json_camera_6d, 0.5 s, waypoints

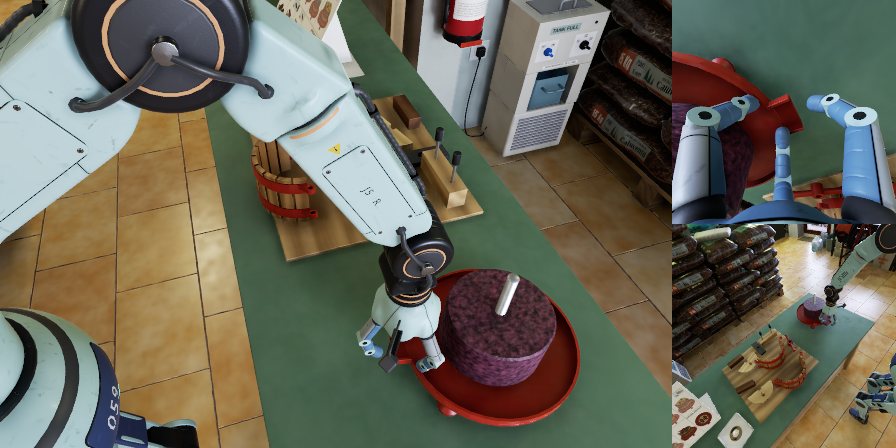R 101 184 745, 5 67 74, -64 -55 54, 49, tips 0 -40 147, 33 19 146, -18 8 142. Base. Camera 1491, -3 -67 -74
{"arm": {"position": [0.101, 0.184, 0.745], "rotation": [-0.765, 0.504, -0.401, -0.642, -0.548, 0.536], "gripper": 0.049, "thumb": [0.000, -0.040, 0.147], "index": [0.033, 0.019, 0.146], "middle": [-0.018, 0.008, 0.142]}, "base": [0.000, 0.000, 0.000]}

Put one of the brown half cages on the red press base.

{"arm": {"position": [0.095, 0.187, 0.743], "rotation": [-0.787, 0.477, -0.392, -0.616, -0.569, 0.545], "gripper": 0.079, "thumb": [0.000, -0.040, 0.146], "index": [0.034, 0.020, 0.146], "middle": [-0.054, 0.033, 0.146]}, "base": [0.001, 0.000, 0.000]}
